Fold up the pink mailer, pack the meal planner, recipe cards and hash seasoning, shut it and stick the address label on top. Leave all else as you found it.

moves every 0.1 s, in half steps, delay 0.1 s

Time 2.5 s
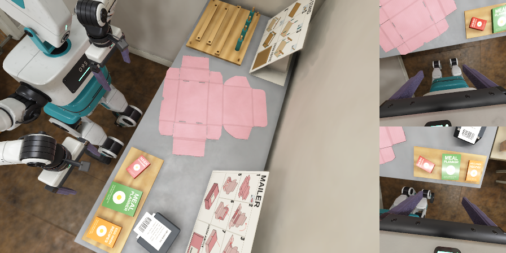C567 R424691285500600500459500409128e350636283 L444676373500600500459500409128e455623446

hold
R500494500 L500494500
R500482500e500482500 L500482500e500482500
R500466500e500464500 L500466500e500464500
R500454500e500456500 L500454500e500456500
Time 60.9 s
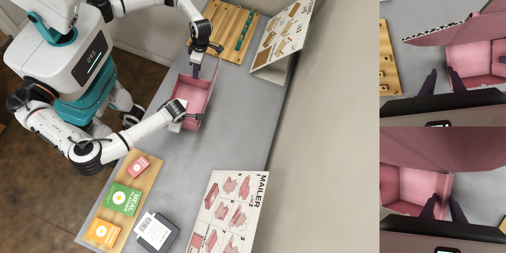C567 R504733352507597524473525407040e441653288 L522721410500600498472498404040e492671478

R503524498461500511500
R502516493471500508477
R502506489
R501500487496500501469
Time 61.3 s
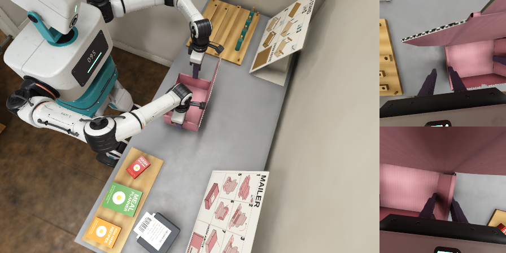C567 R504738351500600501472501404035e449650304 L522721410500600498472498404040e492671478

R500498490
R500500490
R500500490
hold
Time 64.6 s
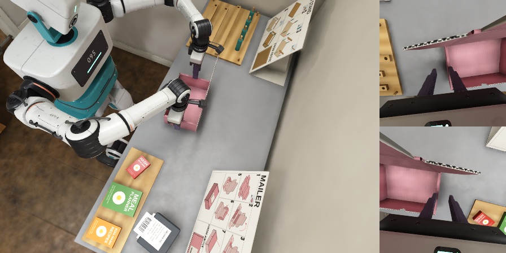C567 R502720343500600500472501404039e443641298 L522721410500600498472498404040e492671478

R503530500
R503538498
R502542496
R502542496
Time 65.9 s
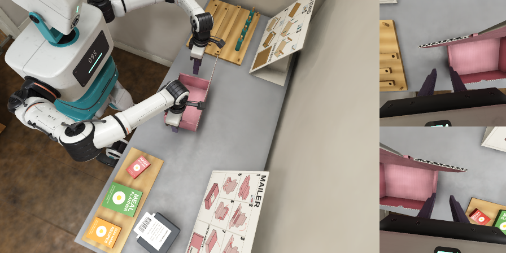C567 R498716338500600500472500404056e440638295 L522714414500600499472499404031e492667479

R439494420500502500540 L490472557
R439494420500500503537 L489472560
R438496422500500503500 L489472560
R438496422 L490470557500498500500
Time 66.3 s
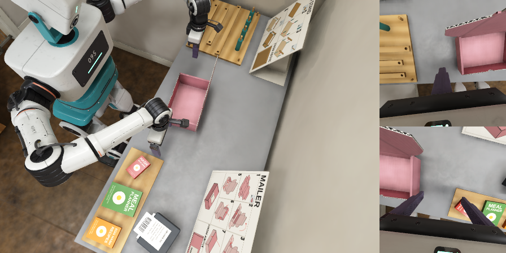C567 R485714321500600501472501404122e425637279 L519708427500600499472499404000e486662489

R438494422e422504451 L491474551
R439494423498502501500 L494484532
R439494423 L498496511
R439496420 L501502502503500500500
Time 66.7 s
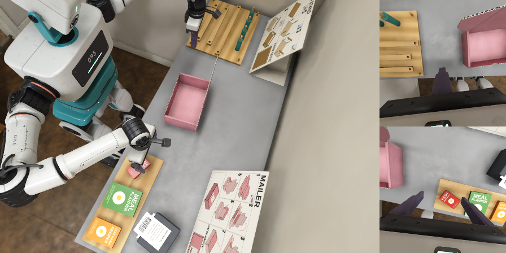C567 R471713304501600500471500404122e408639268 L518703436500600499472499404000e481661496

R439496420
R439496420e418526476
R439500423e420526482
R445512421
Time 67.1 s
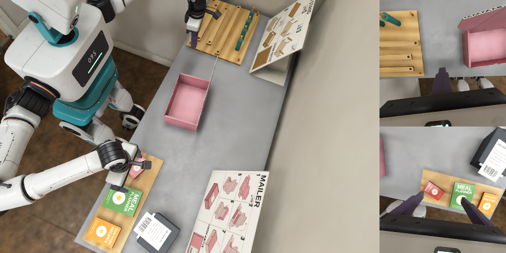C567 R457712286501600500471500404122e389645260 L518703436500600500472500404000e481661496

R451528422
R462550428498502501500
R477562438
R488542464
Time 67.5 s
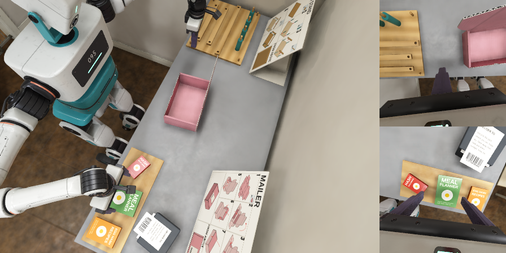C567 R448720270500600500470500405122e374654258 L518703436500600500472500404000e481661496

R496514488
hold
hold
hold
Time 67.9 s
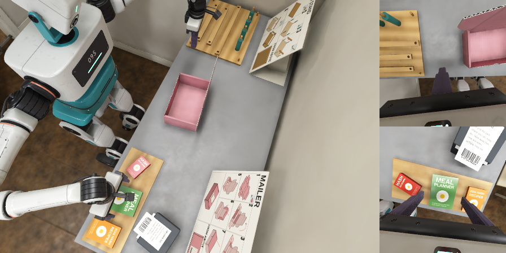C567 R447723267500600500470500405122e372657258 L518703436500600500472500404000e481661496

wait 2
L498498501
hold
L498500501
hold
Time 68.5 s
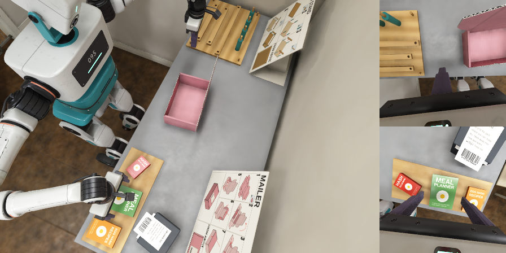C567 R447723267500600500470500405122e372657258 L518703436500600500472500404000e481661496

hold
R500534500
R497564500501502502500
R497564500
R500546500
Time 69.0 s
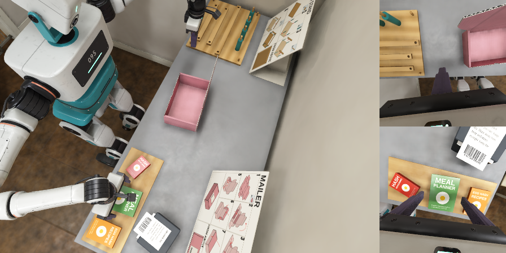C567 R447730267499600500469500405122e372658257 L517703436500600500472500404000e481661496

R500530500
R500518500
R500510500
hold
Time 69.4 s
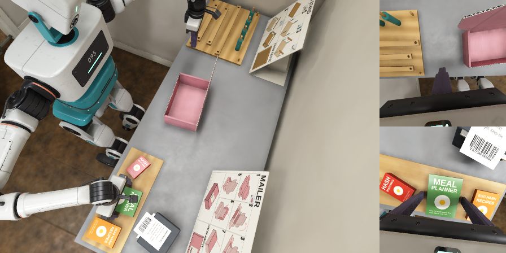C567 R446738267499600500469500405122e373659257 L517703436500600500472500404000e481661496

hold
R502498499499500498469
hold
R500500500
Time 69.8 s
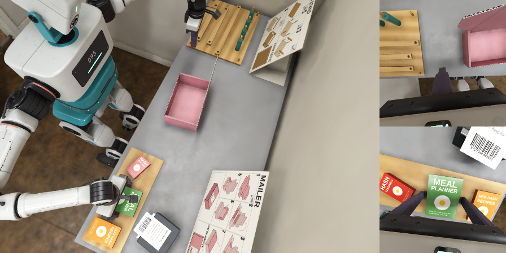C567 R447738267500600500469500405122e373660257 L517703436500600500472500404000e481661496

hold
hold
hold
R500498500
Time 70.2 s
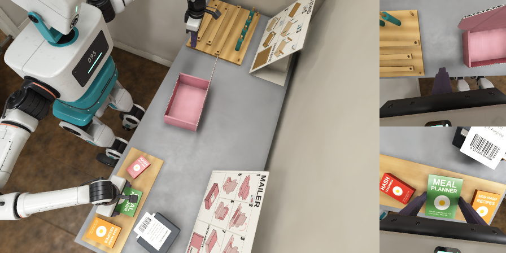C567 R447738267500600500469500405099e373660257 L517703436500600500472500404000e481661496

R500480500
R500458500
R501430502
R504410505
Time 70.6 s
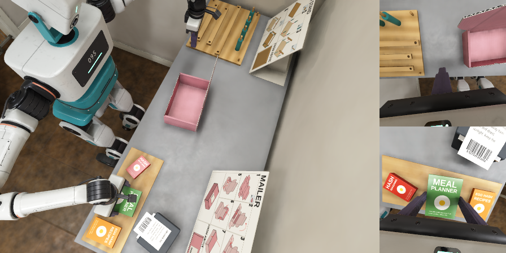C567 R446732267500600500469500405099e372659257 L517703436500600500472500404000e481661496

R514410519
R528424539
R544450560
R554476574
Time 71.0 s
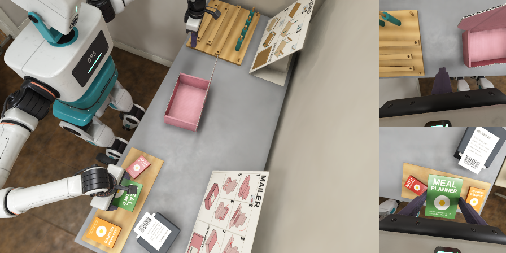C567 R451714273500600499469499405099e376654258 L517703436500600500472500404000e481661496

R559492581e575458514
R557496582502498499500e577460521
R557496582e577468523
R559498581e577474528
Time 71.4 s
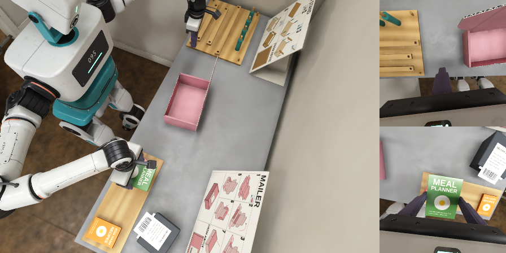C567 R464712291499600499470499405099e393645261 L518703436500600500472500404000e481661496

R559498581e579478534
R557496582e578480539
R559496581502498499500e577482545
R559496581e577486551
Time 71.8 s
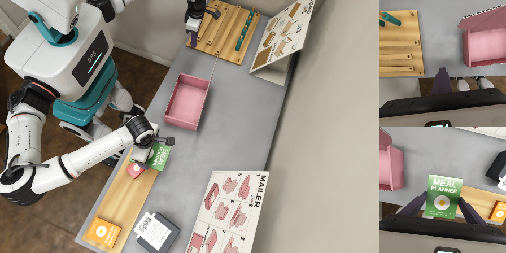C567 R477711309499600500470499405099e411640268 L517703436500600500472500404000e481661496

R557498582e575492554
R554498584e570492558
R553500585e566494563
R551500587e561498567
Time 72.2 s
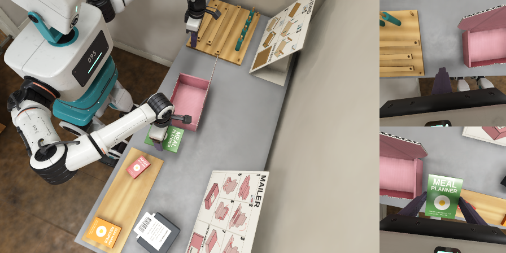C567 R489711327499600500471500404099e428637281 L518703436500600500472500404000e481661496

R547504587e558502569
R543504590500498497500e553504573
R542504591e548506576
R537506592e546510580
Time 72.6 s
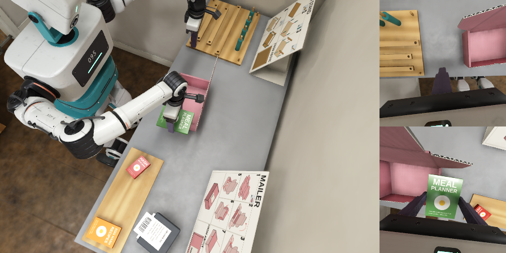C567 R499712347500600500471500404099e441637297 L517703436500600500472500404000e481661496

R537508592500498500500e540512585
R537508592
R537508592
R534506587
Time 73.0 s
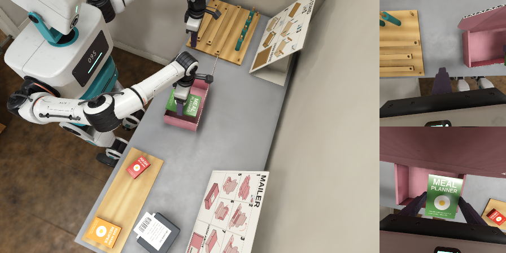C567 R508714367499600500472499404099e450641316 L518703436500600500472500404000e481661496

R521504552
R507500517
hold
R499500496502500499500
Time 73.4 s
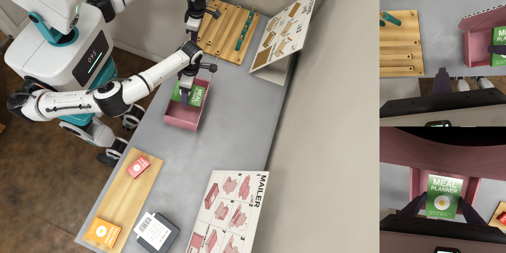C567 R511715377499600500472500404099e454644329 L517703436500600500472500404000e481661496

R500500497
hold
R500504500
R504526499
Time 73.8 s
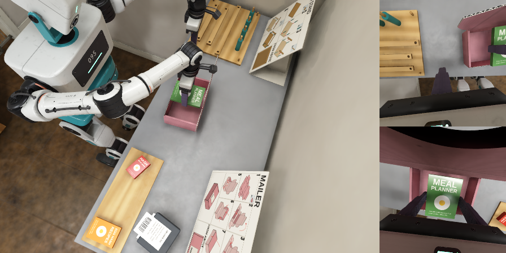C567 R511715377500600500472500404099e454644328 L517703436500600500472500404000e481661496

R509552499
R506564498
R502564499
R500562500
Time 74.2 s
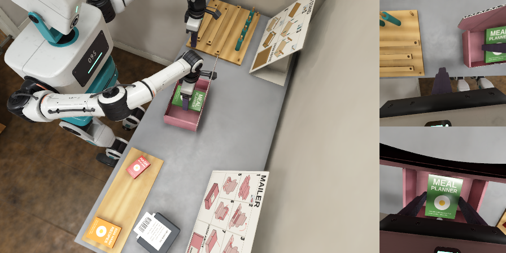C567 R513726376500600500472500404099e455649329 L518703436500600500472500404000e481661496

R500560500
R500548500
R500532500499500498512
R502514499
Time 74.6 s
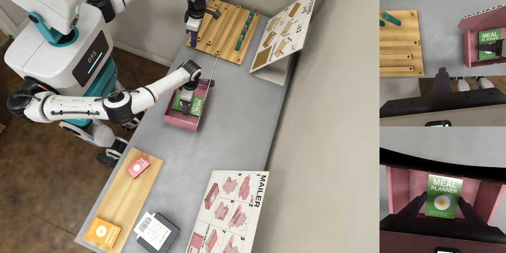C567 R513738376500600500472500404099e456656328 L518703436500600500472500404000e481661496

R500504500
R500500500
hold
hold
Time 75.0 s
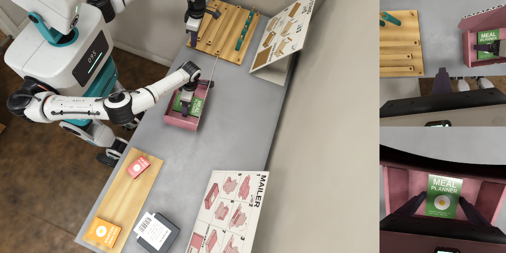C567 R513739376500600500472500404111e456657329 L517703436500600500472500404000e481661496

R498492501
R497454500
R496412501e490448497
R496392501e487440499
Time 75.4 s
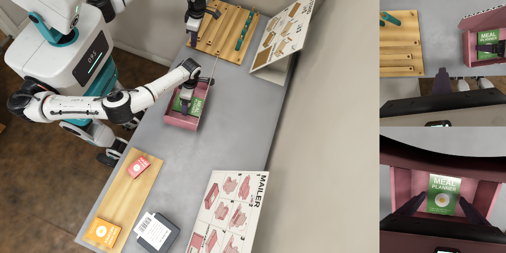C567 R512732376501600500472500404111e456655328 L518703436500600500472500404000e481661496

R491398494501500502487e486446495
R475426466
R460456435500502500500
R450480415500504500500
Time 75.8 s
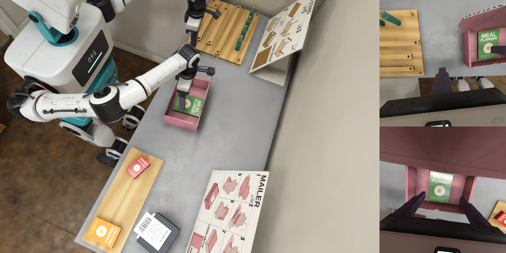C567 R508713372501600500472500404111e453642324 L518703436500600500472500404000e481661496

R446494406500504503500
R446502406500504503500
R446502406500504503500
R445502404500504503500e443490415
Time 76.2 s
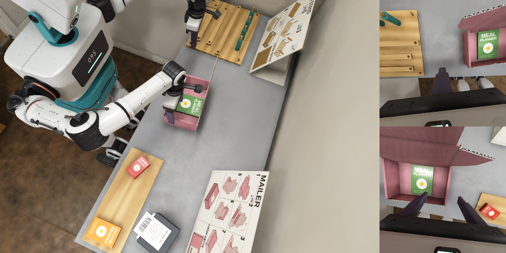C567 R497712351501600500469501405098e444637302 L518703436500600500472500404000e481661496

R445502404500504503500e438492422
R444500407500504503500e434498427
R446500406498504501500e429502430
R446500406498504501500
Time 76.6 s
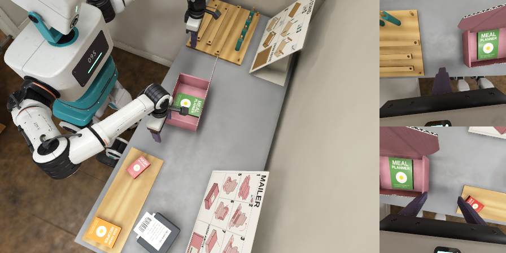C567 R485711331501600501466501406098e429636284 L517703436500600500472500404000e481661496

R446500406500504503500
R446500406500504503500
R446502406498504501500
R446500406498504501500e418518459
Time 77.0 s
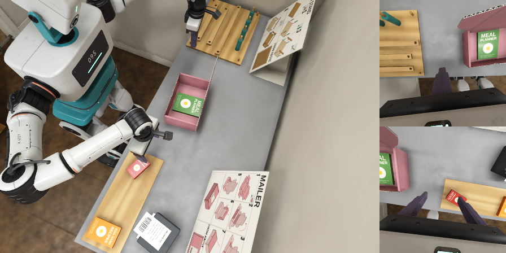C567 R471711307501600500463501407098e407640267 L518703436500600500472500404000e481661496

R445498409e419518467
R445500409498504501500e420526472
R447500407e421532476
R447500407498504501500e424536481
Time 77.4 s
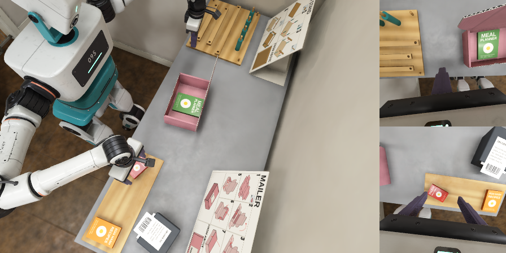C567 R461711289501600500461501408098e393644261 L517703436500600500472500404000e481661496

R447500407500504503500e429532488
R446498406498504501500
R446498406498504501500
R449500406498504501500
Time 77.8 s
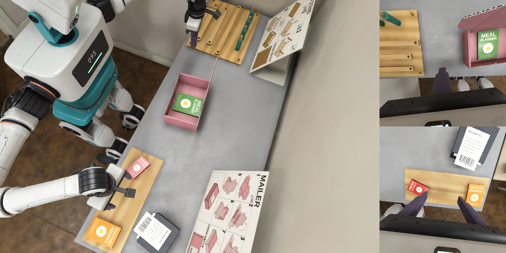C567 R449711269501600501458501409098e376652258 L518703436500600500472500404000e481661496

R449504406498504501500
R451514407498504501500
R455528409498504501500
R464550417
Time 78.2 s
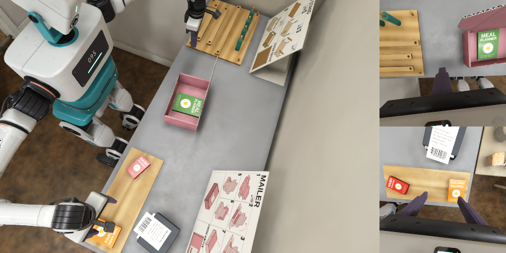C567 R438713248501600501456501410098e365660258 L517703436500600500472500404000e481661496

R475564432
R488544459
R498516487
hold
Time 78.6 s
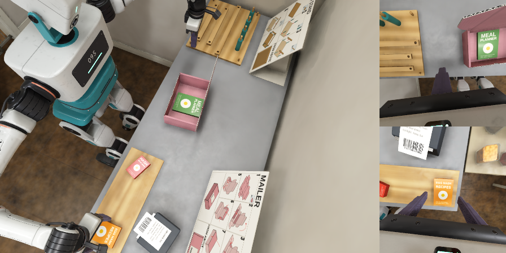C567 R433723236500600501455501411098e361664259 L517703436500600500472500404000e481661496

hold
hold
R502532499
R502562499
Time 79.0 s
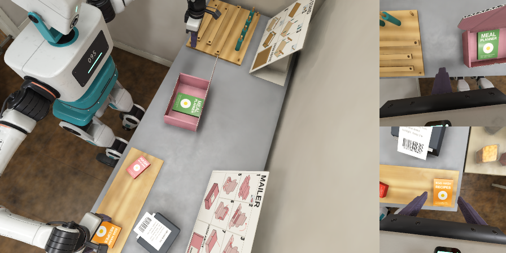C567 R433724236500600500455500411098e361664259 L517703436500600500472500404000e481661496

R500562497
R500546500
R500530500
R500518500
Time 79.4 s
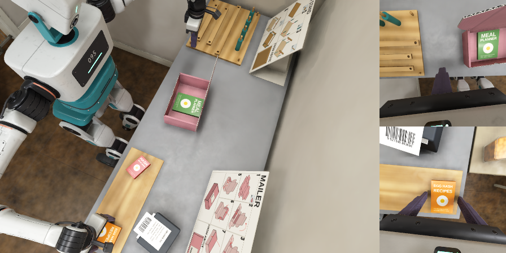C567 R433736236500600500455500411098e361665259 L517703436500600500472500404000e481661496

R500510500
hold
hold
R500498500500500500468
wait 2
